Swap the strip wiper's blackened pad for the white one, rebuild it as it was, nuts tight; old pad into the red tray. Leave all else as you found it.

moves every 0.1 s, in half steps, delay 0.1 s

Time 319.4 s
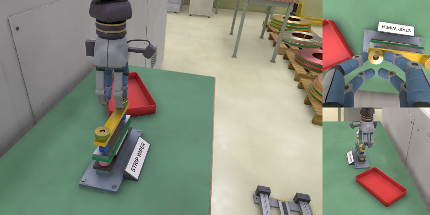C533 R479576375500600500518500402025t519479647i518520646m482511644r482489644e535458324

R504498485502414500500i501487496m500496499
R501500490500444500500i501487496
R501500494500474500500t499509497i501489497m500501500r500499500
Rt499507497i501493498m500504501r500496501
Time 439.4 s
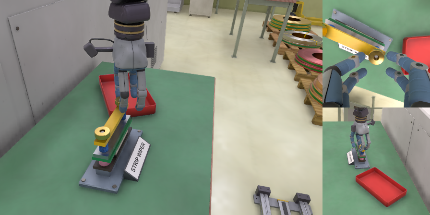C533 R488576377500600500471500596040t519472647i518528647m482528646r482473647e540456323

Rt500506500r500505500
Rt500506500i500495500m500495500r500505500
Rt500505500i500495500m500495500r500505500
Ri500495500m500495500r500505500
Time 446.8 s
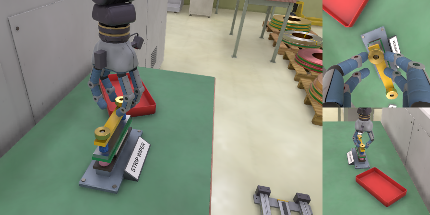C533 R481576372500600500587501451028t519478646i518522646m482522647r482479646e537456321

Rt500504499i500494498m500495498r500506498
Rt500507497i500488496m500490496r500511496
Rt500510496i500484494m500486494r500514494
R502500500500492500500m500489496r500511496
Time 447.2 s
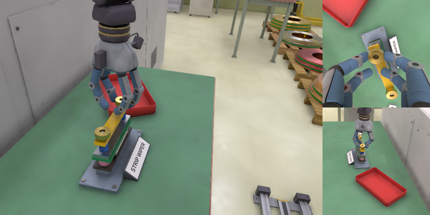C533 R481576372500600500587501451025t519480646i518520646m482512643r482489643e537456321

R504500498500478500500t500511497i500483495m500492498r500508498
R506500497500458500500t500512496
R508498497500438500500
R512500499500414500500i500484494
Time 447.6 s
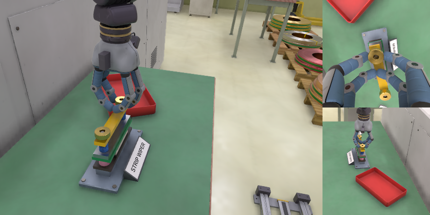C533 R482576371500600500597500476024t519480646i518520646m482507642r482494642e538456321

R516500500502396500500
R517500506502386500500t499510497i500484494m500499499r500501499
R517498506502382500500i500485495
R515498510500382500500t499509497i500486495m500500499r500499500
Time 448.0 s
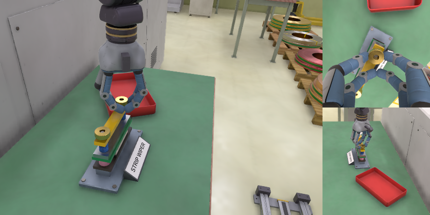C533 R485576372500600500587500549024t519480646i518520646m482507642r482494642e539455321

R513500511500382500500m500500501
R508500515500382502500
R508500515502382500500i501485495m500499500r500501500
R504500516502382500500
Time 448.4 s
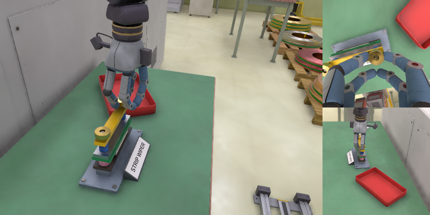C533 R487576374500600500534500594024t519480646i518521646m482508643r482493642e540455322

R500500516502382500500i501486495
R500500516500382500500
R494500515500382500500t499508498i501487496m500501500r500499500
R489500513500382500500
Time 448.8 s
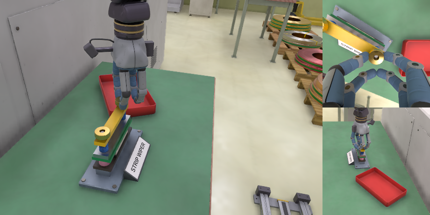C533 R487576378500600500445500584024t519480646i518520646m482508643r482493642e539456324

R489500513502382500500
R485500508502382500500
R483500508502382500500t499507497i501488496m500501500
R482500502500384500500i501489497m500502501r500498501
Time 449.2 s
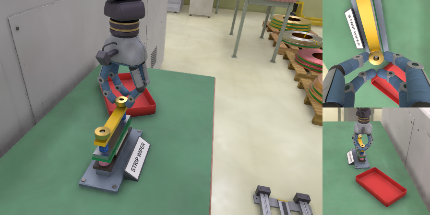C533 R484576380500600500402500518024t519480647i518520646m482509643r482492643e538457325

R482500500500384500500t499506498i501490497
R482498498502382502500t499508497i501489496m500501500r500499500
R483500492502382502500t500511497i501485495m500496499r500503499
R485498490502382502500t500511496i501485495m500496498r500504498
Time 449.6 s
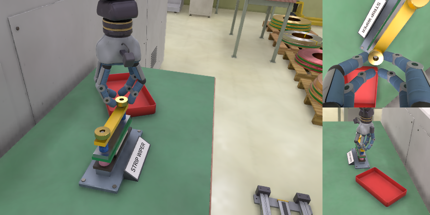C533 R481576379500600500420500440024t519479646i518520646m482509643r482491643e536458325

R488500485500382500500t500512496i501484495m500495498r500505498
R492500483500382500500t499511496i501485495m500498499r500503499
R492500485502384500500i501487496m500499500r500501500
R498500482502384500500t499510497i501488496m500501500
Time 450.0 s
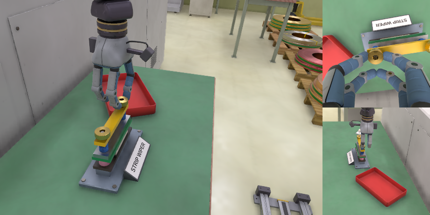C533 R479576377500600500478500402024t519479647i518519646m482507642r482493642e535458325

R500500482500386502500i501488496r500499500
R502500486500404500500t499509497i501489496m500501500
R505500489500428500500t499509497i501490497m500501501r500498501
R503500494500460500500i501489497
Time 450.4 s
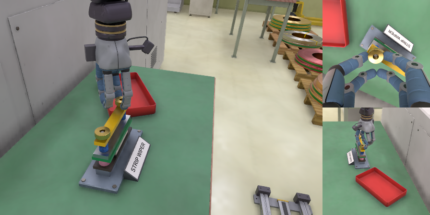C533 R479576373500600500552500415024t519479647i518520646m482508643r482492642e536457322

Ri501489496
Ri501489496
Ri501490497
Rt500506498i501493498
R500500502500506500500t500502499i500497499
R500500502500512500500t500499500i500501500
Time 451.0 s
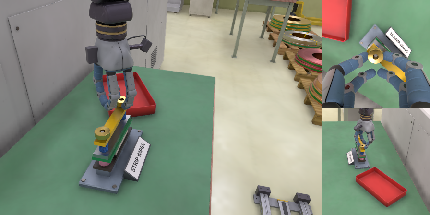C533 R479576373500600500557500418025t519479647i518520646m482509643r482491643e536457322

R498500504500528500500m500501500r500499500
R497500506500544500500t500499500i500501500m500502500r500498500
R497500510500574500500i500501500
R498500514500598500500t500497500i500503500m500504500r500496500
